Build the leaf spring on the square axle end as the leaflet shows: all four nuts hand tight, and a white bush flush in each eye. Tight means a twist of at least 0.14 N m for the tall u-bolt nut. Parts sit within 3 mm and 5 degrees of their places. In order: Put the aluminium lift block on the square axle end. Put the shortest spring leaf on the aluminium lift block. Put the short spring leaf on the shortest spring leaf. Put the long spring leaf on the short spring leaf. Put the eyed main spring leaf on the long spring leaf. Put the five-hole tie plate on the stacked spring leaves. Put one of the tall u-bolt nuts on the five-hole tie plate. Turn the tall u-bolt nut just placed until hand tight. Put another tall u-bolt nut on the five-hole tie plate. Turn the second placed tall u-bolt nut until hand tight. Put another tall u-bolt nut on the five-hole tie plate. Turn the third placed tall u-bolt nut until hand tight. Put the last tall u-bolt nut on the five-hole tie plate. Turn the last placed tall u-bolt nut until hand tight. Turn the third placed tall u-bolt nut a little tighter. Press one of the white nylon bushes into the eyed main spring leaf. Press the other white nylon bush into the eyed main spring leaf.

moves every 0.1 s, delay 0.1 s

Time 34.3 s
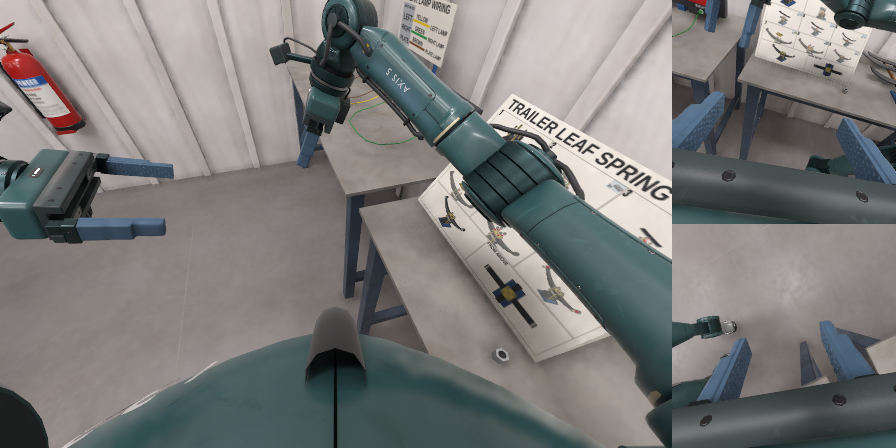C548 R482571360463593500497499600068e554551311 L444557316589534531534496406110e389592247 E500548

B505501512
hold
hold
hold
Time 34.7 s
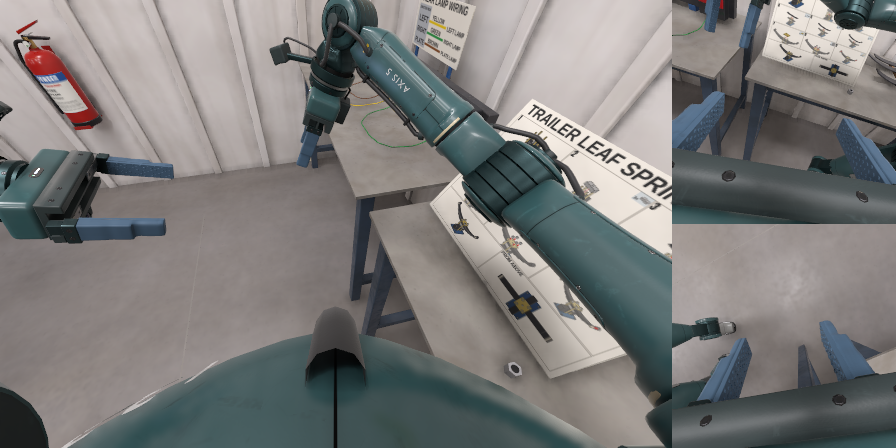C548 R482571360463593500497499600068e553551313 L444557316589534531534496406110e388592247 E500548

hold
hold
R506497502501501500500
R513492505502502500500
R524485510504503500500
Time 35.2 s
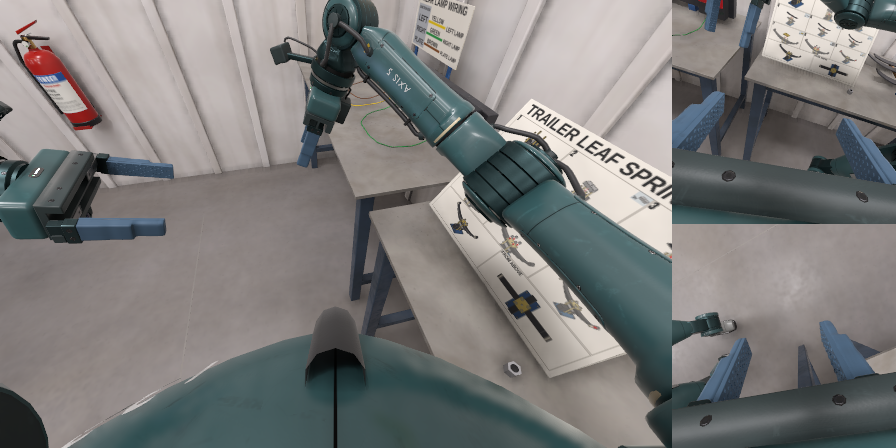C548 R483570360463593501498499600068e554551313 L444557316589534531534496406110e388592247 E500548

R535478515506505500500
R545472518508507501500
R551469519508507501500
R554468518508508500500
